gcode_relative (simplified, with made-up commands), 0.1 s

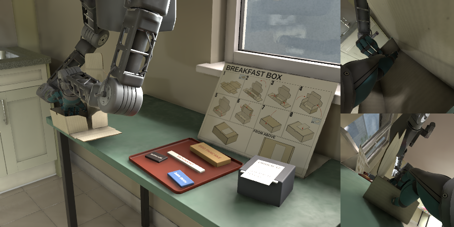R 156 -299 856, -8 82 -56, -6 56 83, 16, tips 15 29 125, 21 60 124, 5 59 124, -12 60 120. L 159 -174 827, 3 15 -99, 16 98 15, 28, tips 55 -104 74, 27 -144 97, 4 -151 104, -18 -148 94. Base. Camera 507 1123 1330, -48 -81 -33, -86 51 0

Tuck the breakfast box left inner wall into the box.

T1 G91 G1 X0.0 Y0.0 Z0.0 A0.0 B0.0 C0.0 S1.2
T1 M100 (thumb) 1.0 1.2 -1.2
T1 M100 (middle) -0.9 1.3 0.4
T1 M100 (ring) -0.2 1.1 1.0
T2 G91 G1 X0.0 Y2.8 Z0.2 A0.0 B0.0 C0.0 S35.5
T2 M100 (middle) 0.9 -1.3 -3.0
